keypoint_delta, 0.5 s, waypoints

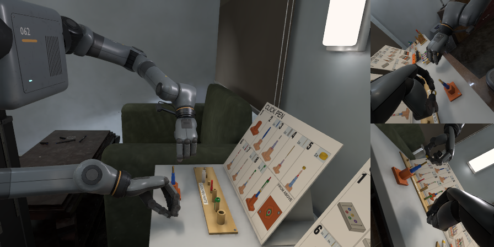R -31 414 557, 56 82 -14, 75 -42 52, 0, tips 17 41 123, 24 52 124, 6 50 124, -13 51 121. L -1 354 736, 1 100 -1, -12 1 99, 1, tips 17 -32 108, 25 -55 109, 6 -44 68, -13 -41 60. Base. Camera 466, 1 30 95, 100 -3 0

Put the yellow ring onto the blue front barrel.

R500500500t500503500i500498499m500500499r499501500 L478500470500501494496500503t500498499i500502499m500500500r500500500 B500500500
